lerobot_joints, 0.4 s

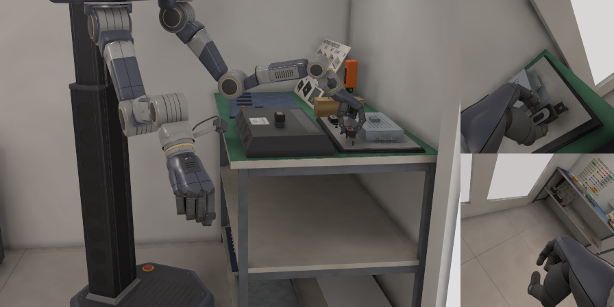R joints 42 49 6 52 -2 -64 -4, 533 -635 77, 0 0 -100, 73 -69 0, 4, tips 18 33 106, 18 61 108, 7 43 74, -10 40 66, -22 39 60. L joints 4 45 -4 55 -11 -66 23, 684 258 60, 0 0 -100, -93 -37 0, 23, tips 16 -27 125, 23 -65 125, 7 -65 125, -10 -43 56, -22 -42 51. Torso joints 619. Base. Camera 936 -1522 525, -34 89 -30, 93 35 -1
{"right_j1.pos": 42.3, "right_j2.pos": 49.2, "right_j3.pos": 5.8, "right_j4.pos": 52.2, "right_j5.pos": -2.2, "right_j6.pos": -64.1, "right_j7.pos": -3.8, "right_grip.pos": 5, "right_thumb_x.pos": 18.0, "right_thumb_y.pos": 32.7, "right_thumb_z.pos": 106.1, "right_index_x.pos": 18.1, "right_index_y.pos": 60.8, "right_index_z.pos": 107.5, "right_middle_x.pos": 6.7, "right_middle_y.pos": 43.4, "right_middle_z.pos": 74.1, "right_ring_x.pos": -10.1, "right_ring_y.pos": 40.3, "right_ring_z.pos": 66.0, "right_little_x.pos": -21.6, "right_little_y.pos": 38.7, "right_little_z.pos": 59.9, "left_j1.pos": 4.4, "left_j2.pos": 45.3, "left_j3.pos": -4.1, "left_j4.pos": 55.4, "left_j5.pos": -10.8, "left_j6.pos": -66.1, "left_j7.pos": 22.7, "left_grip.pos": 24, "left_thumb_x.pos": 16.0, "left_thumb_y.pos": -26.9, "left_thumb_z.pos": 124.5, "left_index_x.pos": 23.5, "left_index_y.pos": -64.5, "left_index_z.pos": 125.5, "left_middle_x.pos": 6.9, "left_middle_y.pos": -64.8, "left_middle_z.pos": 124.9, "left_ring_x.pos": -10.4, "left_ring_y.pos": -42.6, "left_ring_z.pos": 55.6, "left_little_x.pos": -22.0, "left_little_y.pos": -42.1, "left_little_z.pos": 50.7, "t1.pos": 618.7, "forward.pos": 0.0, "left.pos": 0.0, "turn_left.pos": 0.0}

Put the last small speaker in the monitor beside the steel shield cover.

{"right_j1.pos": 42.3, "right_j2.pos": 49.2, "right_j3.pos": 5.8, "right_j4.pos": 52.2, "right_j5.pos": -2.1, "right_j6.pos": -64.1, "right_j7.pos": -3.8, "right_grip.pos": 5, "right_thumb_x.pos": 18.0, "right_thumb_y.pos": 32.7, "right_thumb_z.pos": 106.1, "right_index_x.pos": 18.0, "right_index_y.pos": 60.7, "right_index_z.pos": 107.5, "right_middle_x.pos": 6.6, "right_middle_y.pos": 43.5, "right_middle_z.pos": 74.3, "right_ring_x.pos": -10.2, "right_ring_y.pos": 40.4, "right_ring_z.pos": 65.8, "right_little_x.pos": -21.3, "right_little_y.pos": 38.7, "right_little_z.pos": 59.9, "left_j1.pos": 3.8, "left_j2.pos": 45.6, "left_j3.pos": -4.3, "left_j4.pos": 54.3, "left_j5.pos": -11.1, "left_j6.pos": -65.2, "left_j7.pos": 23.6, "left_grip.pos": 8, "left_thumb_x.pos": 17.9, "left_thumb_y.pos": -46.9, "left_thumb_z.pos": 119.1, "left_index_x.pos": 22.6, "left_index_y.pos": -53.9, "left_index_z.pos": 121.4, "left_middle_x.pos": 6.3, "left_middle_y.pos": -55.6, "left_middle_z.pos": 121.2, "left_ring_x.pos": -10.7, "left_ring_y.pos": -42.8, "left_ring_z.pos": 55.3, "left_little_x.pos": -21.5, "left_little_y.pos": -41.6, "left_little_z.pos": 51.0, "t1.pos": 618.7, "forward.pos": 0.1, "left.pos": 0.0, "turn_left.pos": 0.0}
